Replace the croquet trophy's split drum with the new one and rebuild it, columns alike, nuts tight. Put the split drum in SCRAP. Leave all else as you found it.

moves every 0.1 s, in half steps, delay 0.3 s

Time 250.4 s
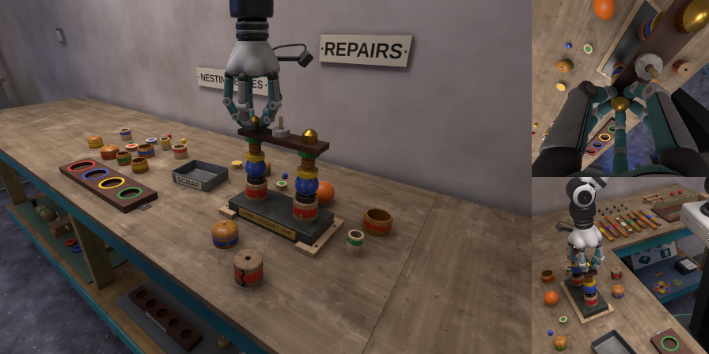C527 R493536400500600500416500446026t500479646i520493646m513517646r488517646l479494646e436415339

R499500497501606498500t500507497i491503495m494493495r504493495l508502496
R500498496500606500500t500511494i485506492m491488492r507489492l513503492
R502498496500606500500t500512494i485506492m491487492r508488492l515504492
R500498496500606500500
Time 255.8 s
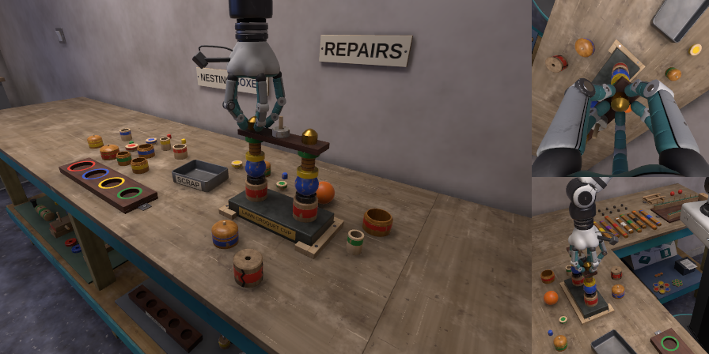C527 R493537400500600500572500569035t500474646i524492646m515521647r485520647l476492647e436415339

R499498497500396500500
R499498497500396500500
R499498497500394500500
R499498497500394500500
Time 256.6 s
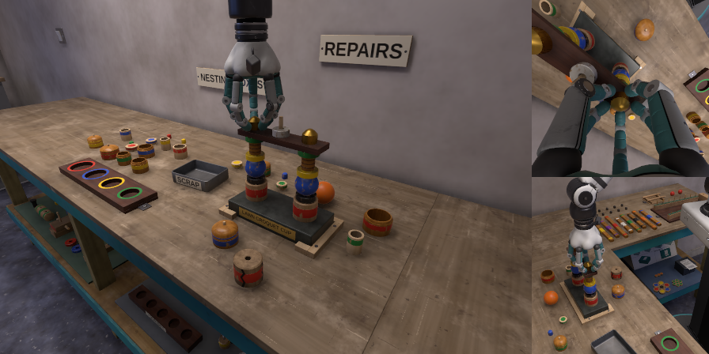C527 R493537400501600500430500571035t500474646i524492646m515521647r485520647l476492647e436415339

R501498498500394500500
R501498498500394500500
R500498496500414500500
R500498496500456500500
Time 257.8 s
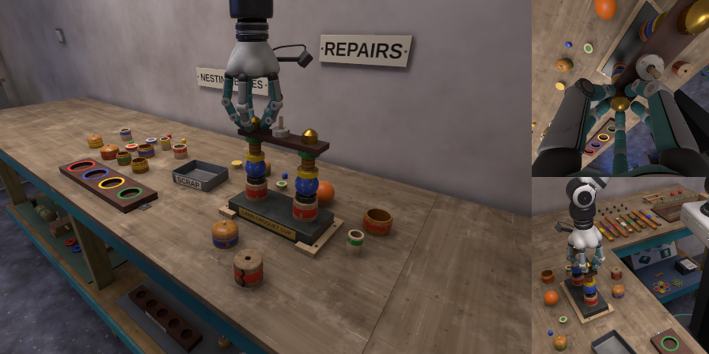C527 R493537400500600500417500444034t500475646i524492647m515520647r485520647l477492647e436415339

R500500496501584498500t500500499i498501499m499499499r501499499l503501499
R500500496501602498500t500504497i493503496m495495496r504493495l506502496
R499500497500606500500t500508495i488505493m491490493r507488492l512503493
R499498497502606501500t500512494i484506491m489487491r510485490l516504491
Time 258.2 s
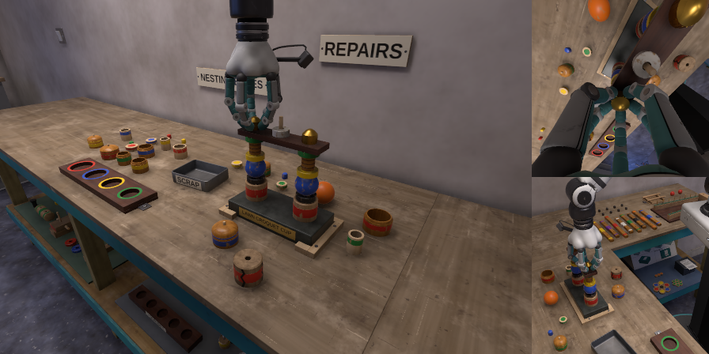C527 R493537400500600500409500459024t500480648i519493648m512516648r489516648l481494647e436415339

R499498497502606501500i485506491m490488492r509485491
R500498496500606500500
R500498496500606500500m490489492
R499498497500604500500t500510495
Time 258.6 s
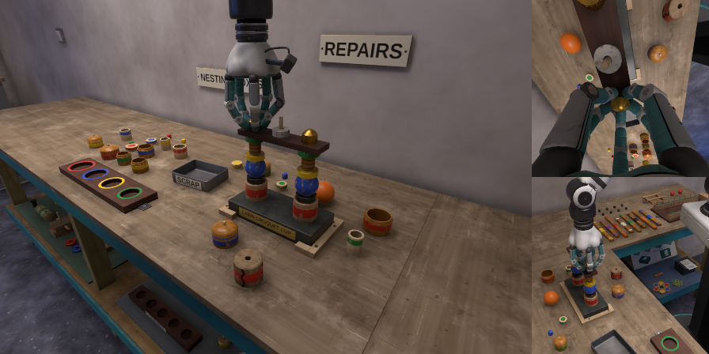C527 R493537400500600500406500534021t500481646i518494647m511514646r490515647l482494646e436415339

R499498497500604500500
R500498496500606500500
R500498496500606500500
R500498496500606500500
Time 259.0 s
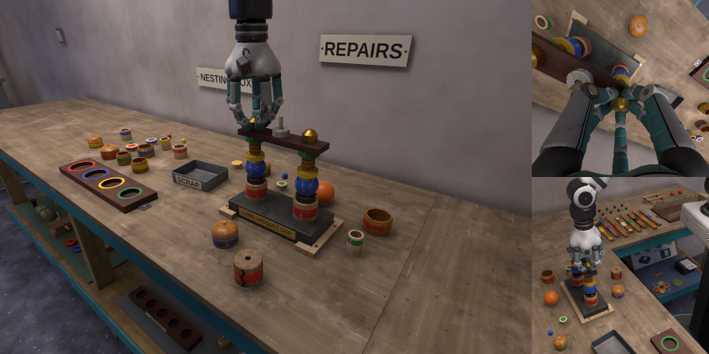C527 R493537400501600500458500591021t500481646i518494647m511515646r489515647l482494646e436415339

R500498496500606500500
R500498496500606500500
R500498496500606500500
R500498496500606500500
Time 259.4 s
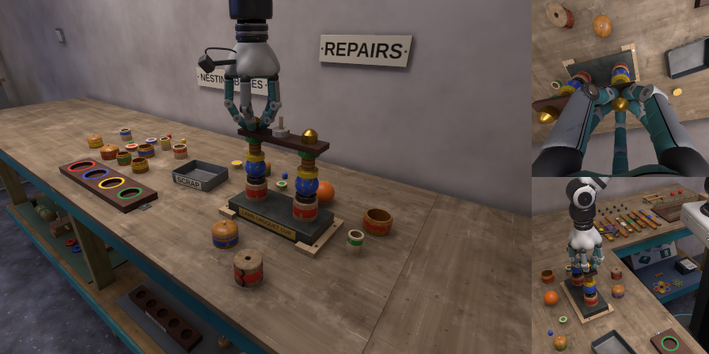C527 R493537400501600499536500593021t500481646i518494647m511515646r489515647l482494646e436415339

R500498496503606499500
R499498497503606499500
R497498497500604500500
R499498497500604500500
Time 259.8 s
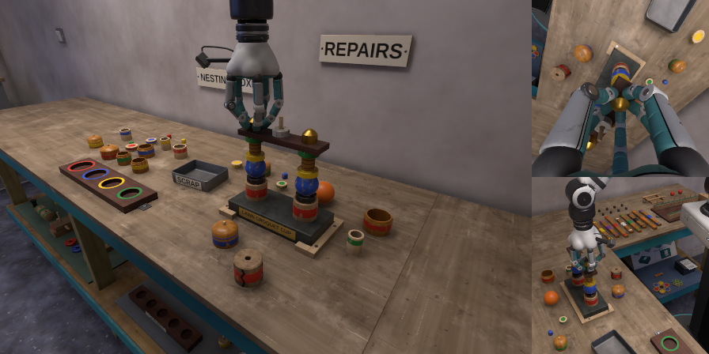C527 R493537400500600499592500540021t500481646i518494647m511515646r489515647l482494646e436415340

R499498497500606500500
R499498497502606501500
R499498497502606501500
R499498497500606500500
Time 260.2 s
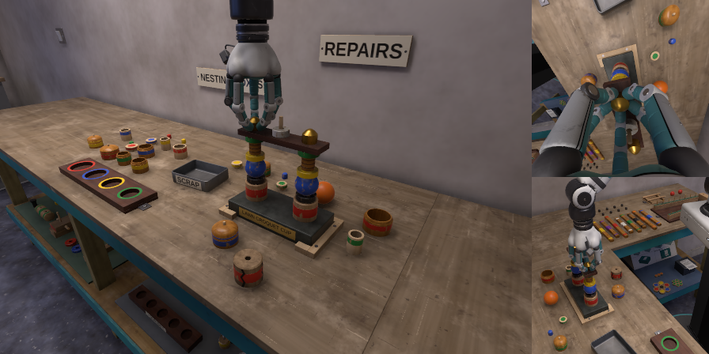C527 R493537400500600499593500463021t500481646i518494646m511515646r489515647l482494646e436415339

R499498497500606500500
R499498497501606498500i487506492m490489492r508485490l516503491
R499498497501606498500
R499498497500604500500
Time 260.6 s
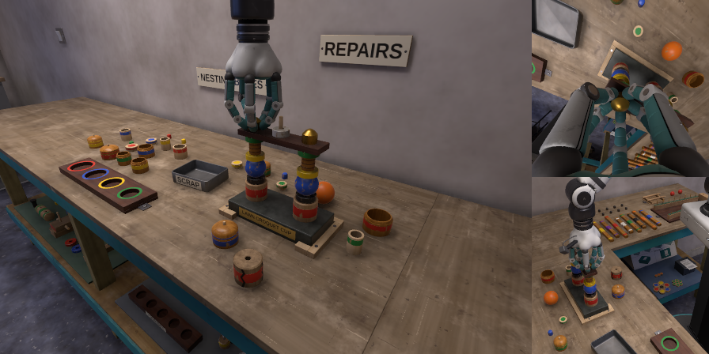C527 R493537400499600500538500408021t500481646i518494647m511515646r489515647l482494646e437415339

R499498497500578500500
R499498497500536500500
hold
hold
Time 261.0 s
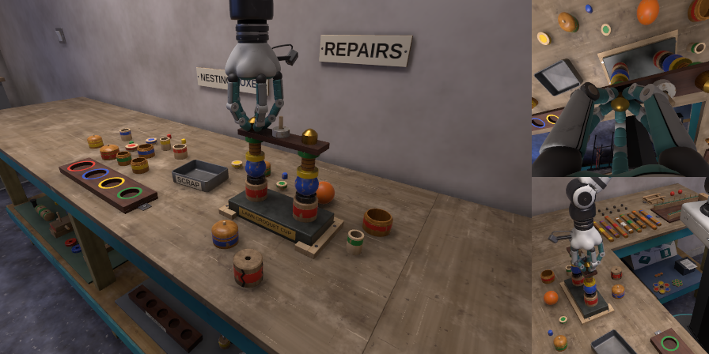C527 R493537400500600500461500408021t500481646i518494646m511515646r489515646l482494646e436415339

Rt500507497i490504495m493492495r506490495l511503495
R499496497500498500500t500502499i497501499m498498499r502497499l503501499
Rt500499500i501500500m500501500r500501500l499500500
R499498497500490500500
R499498497500454500500t500499499m500500499r500500499
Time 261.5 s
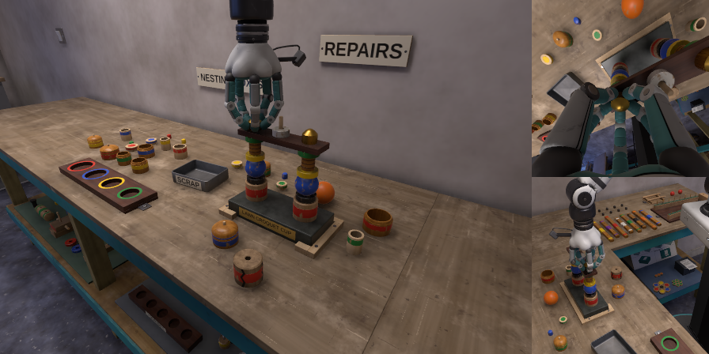C527 R493537400500600500447500415021t500481646i518494646m511515646r489515647l482494646e436415339

R499498497500416500500i500500499m500500499r499500499l499500499
R499498497502398501500t500497499i503498499m502502499r498502499l497499499
R501498498502394501500t500496500i504498499m503503499r497504499l495498499
R501498498500394500500i503498499r498503500l496499500
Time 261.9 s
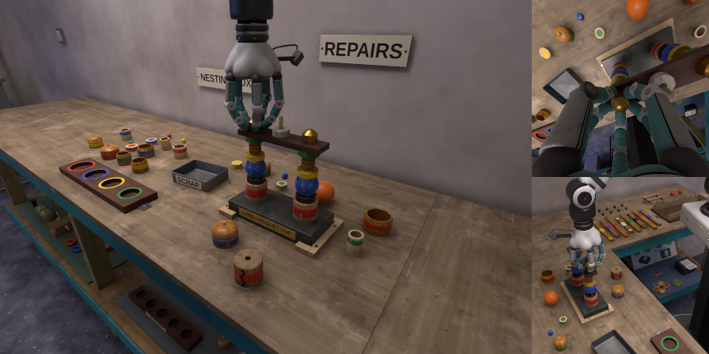C527 R493537400500600500461500408025t500479647i520494647m511517647r488516647l481493647e436415339

R500498496500394500500i502499500m502502500r498503500
R500498496500394500500m501501501r499502501l499500501
R500498496500394500500
R499498497500394500500
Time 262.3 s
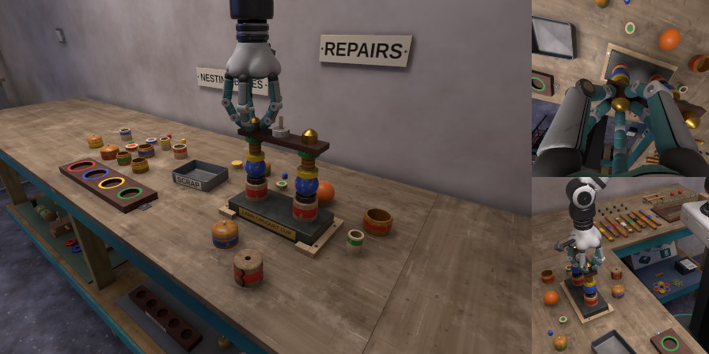C527 R493537400500600500537500407032t500475646i523493646m514519646r486519646l477492646e436415339

R499498497500394500500
R501498498500394500500
R501498498500394500500
R500498496500394500500
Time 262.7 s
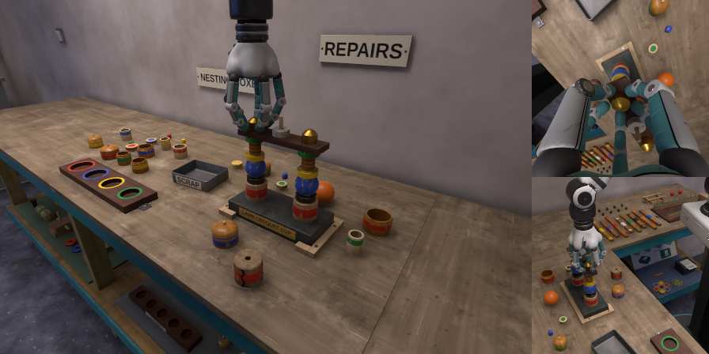C527 R493537400500600500592500462035t500475646i524492646m515520647r485521647l476492646e436415339

R500498496500394500500
R499498497500394500500
R499500497500394500500
R499500497500394500500
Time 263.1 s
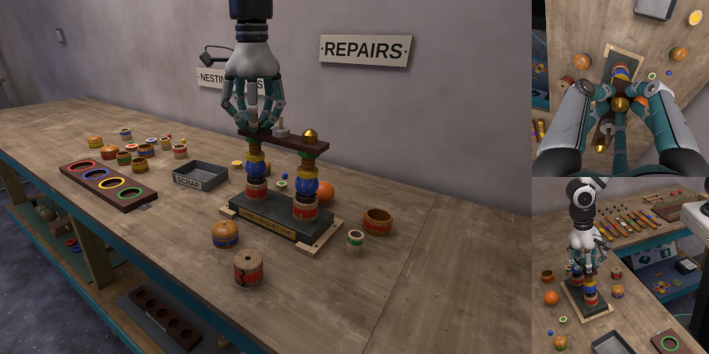C527 R493537400501600500592500539035t500475646i524492646m515520647r485521647l476492647e436415339

R500498496498394499500
R500496496498394499500
R499498497500394500500
R501498498500394500500
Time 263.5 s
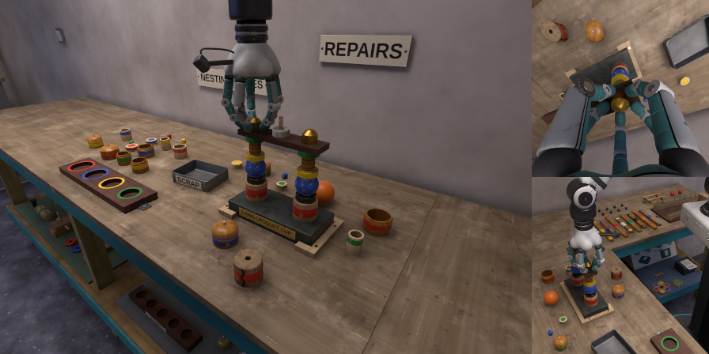C527 R493537400501600500536500593035t500475646i524492646m515520647r485521647l476492647e436415339

R502498496500394500500
R499498497500394500500
R499498497500394500500
R499498497500396500500
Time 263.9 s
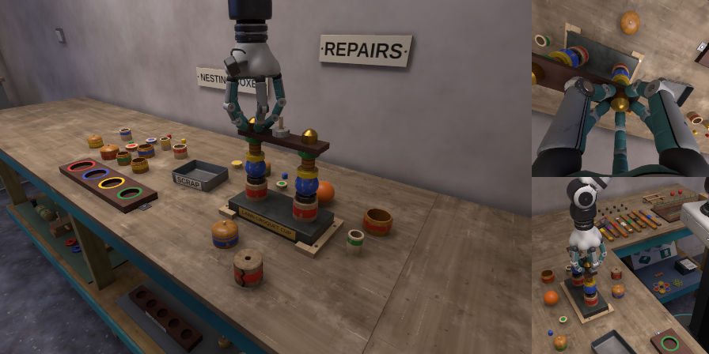C527 R493537400501600500458500591035t500475646i524492646m515520647r485521647l476492647e436415339

R500498496500430500500
R500498496500472500500
hold
hold
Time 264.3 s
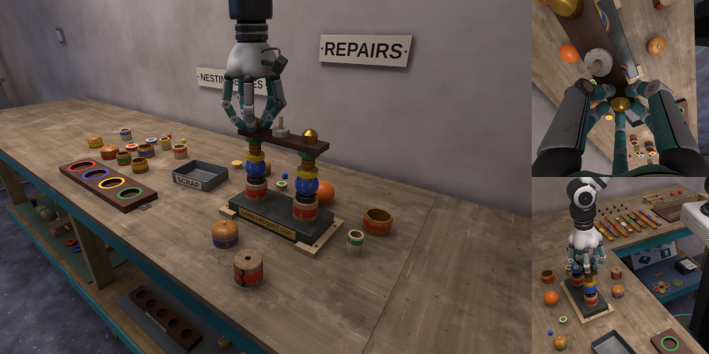C527 R493537400501600500406500534035t500475646i524492646m515520647r485521647l476492647e436415339

R501498498500502500500m499499500r501499500l501500500
R499498497500504500500t500503501i497501501m497496500r503496500l504501500
R499498497500506500500t500504501i496501501l505502500
R499498497500512500500t500504500i496501500m497496500r503495500
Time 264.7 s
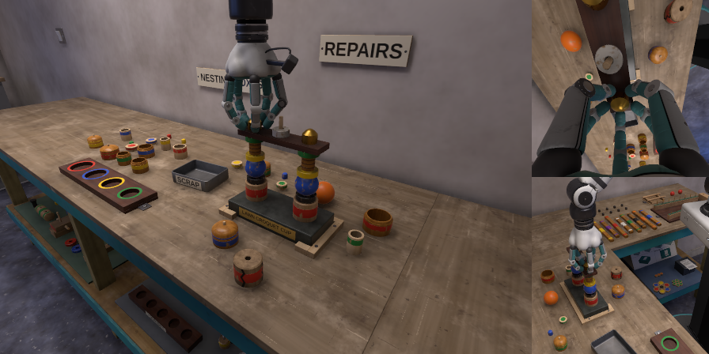C527 R493537400501600500402500522035t500475646i524492646m515520647r485521647l476492647e436415339

R499498497500546500500t500506500i494502500m497496500r504495500l505502500
R499498497500586500500t500506500i494502500m497496500r504495500l505502500
R500498496500604500500t500501499i499500499m499499499r501498499l502500499
R500500496500606500500t500508495i490503493m493490493r507490493l512503493
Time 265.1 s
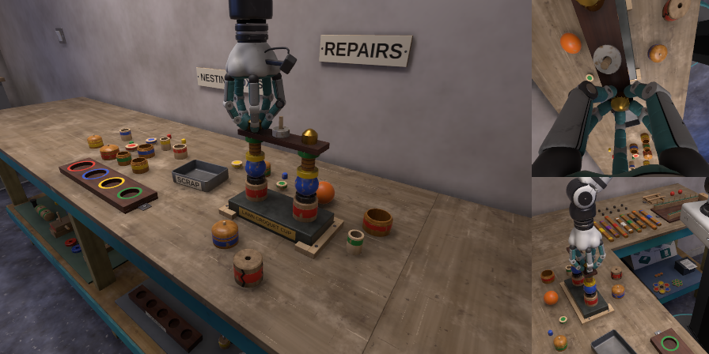C527 R493537400500600500404500527027t500478647i521493647m512517647r487517647l480493647e436415339

R500500496500606500500t500515490i480507486m486482486r513481485l522506486
R500498496501606498500t500521487i473510481m482476480r517474478l529508479
R500496496501606498500r516475480
R500496496502606501500i475509483l528507481
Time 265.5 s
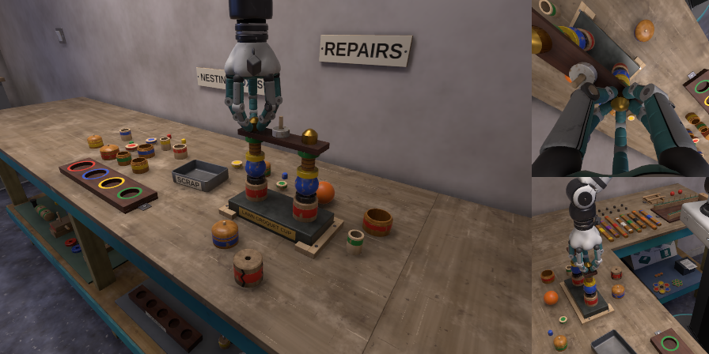C527 R493537400500600500444501583023t500480647i518494646m511515647r489516647l481495647e436415339

R500496496502606501500m482478481
R500494496500606500500t500519489
R499494497500594500500
R499496497500570500500
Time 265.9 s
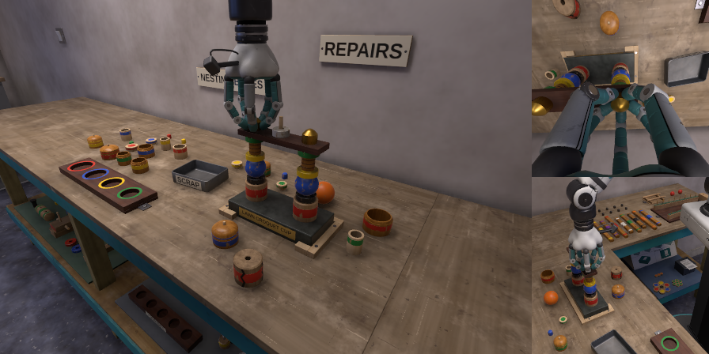C527 R493538400501600500521500598020t500481646i517494645m511514646r490515646l482495646e436415339

R500494496500554500500
R500494496500548500500t500517490i478509486m484480484r513477483l525506484
R500494496500548500500t500518489i477509484m483479482r514475481l527506482
R500494496500548500500t500519489i475510483m482478481r515474480l528506481
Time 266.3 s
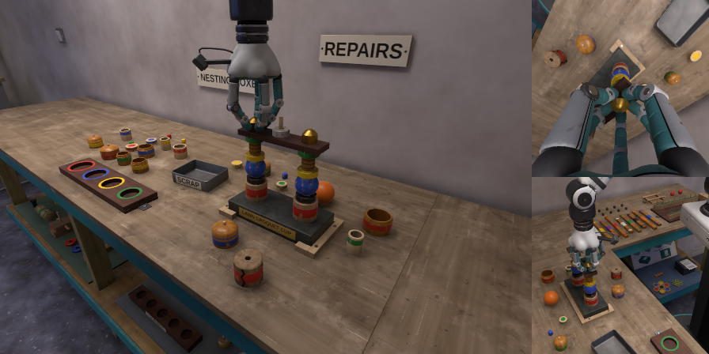C527 R493538400500600499577500563020t500481646i517494645m511514646r490515646l482495646e436415339

R499494497500548500500
R497494497500548500500
R497494497502548501500
R500494496502548501500
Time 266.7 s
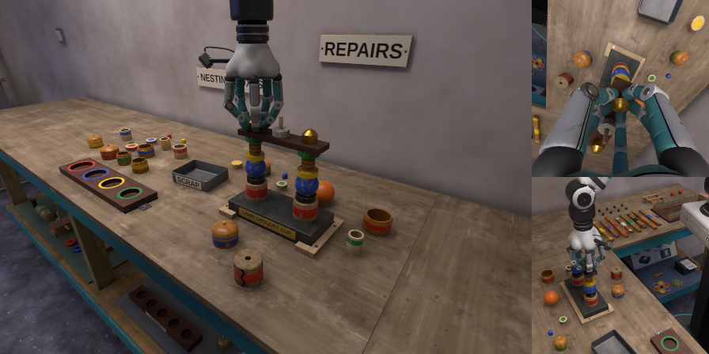C527 R493538400500600499595500532020t500481646i517494645m511514646r490515646l482495646e436415340

R500494496500548500500
R497494497500548500500
R497494497500548500500
R497494497500548500500
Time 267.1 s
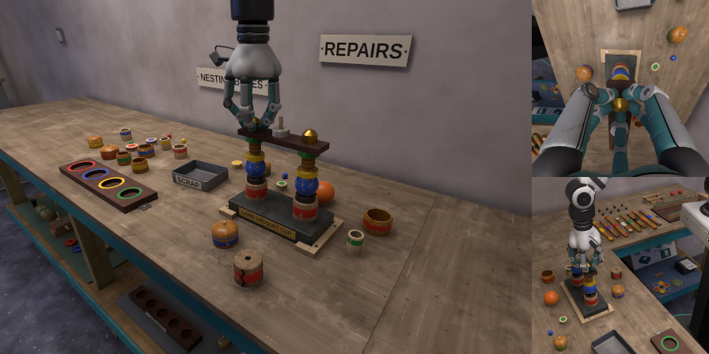C527 R493538400499600500600500496020t500481646i517494645m511514646r490515646l482495646e437415339

R497494497500548500500
R497494497500548500500
R499494497500548500500
R499494497500548500500i476510483r514474479l528507481
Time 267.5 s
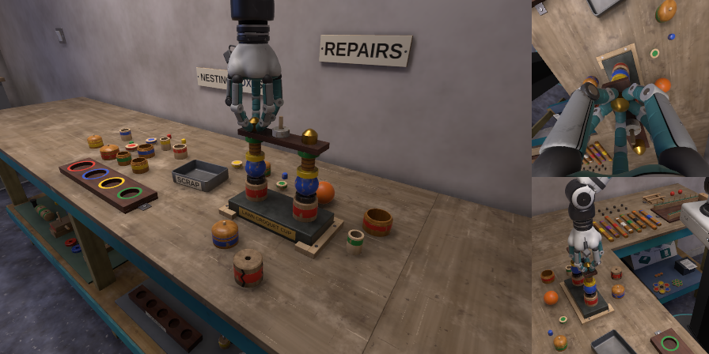C527 R493538400500600499592500460020t500481646i517494645m511514646r490515646l482495646e437415339

R497494497501548498500
R499494497501548498500
R499494497500548500500
R499494497502550501500m480479481r513473480
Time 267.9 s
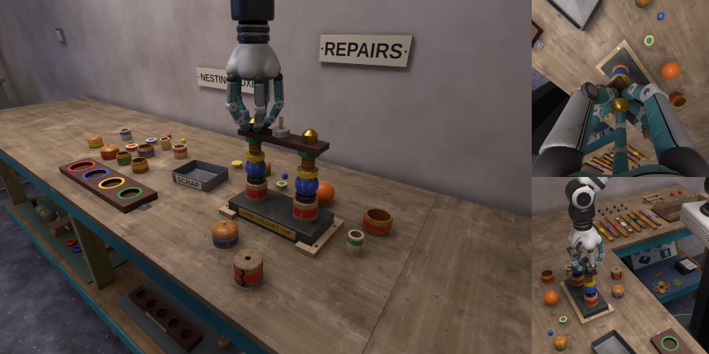C527 R493538400499600499572500430020t500481646i517494645m511514646r490515646l482495646e437415340

R499494497502550501500
R499494497500548500500
R499494497500548500500
R499494497500550500500
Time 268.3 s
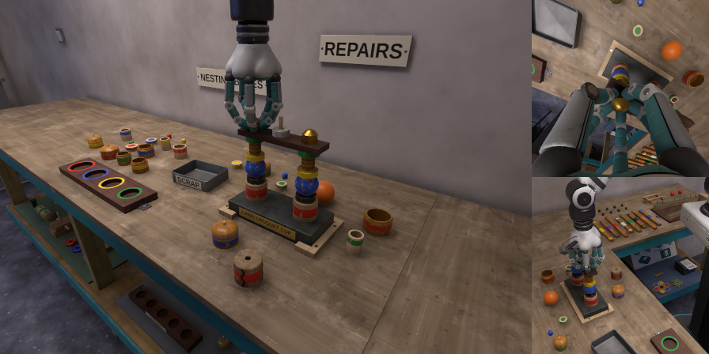C527 R493538400500600500542500409020t500481646i517494645m511514646r490515646l482496646e436415339

R499494497500550500500t500519488i477513483l528504481
R499494497500548500500
R499494497500542500500i477514483m478481480r510471479l528502481
R499494497500530500500
